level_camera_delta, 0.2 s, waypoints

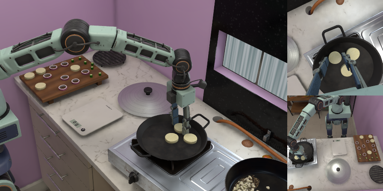R 153 961 1188, 6 100 4, 52 0 -86, 54. Base. Camera 1101, 1 57 82, 100 -2 0

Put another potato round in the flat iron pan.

R499485501500500500500 B500500500
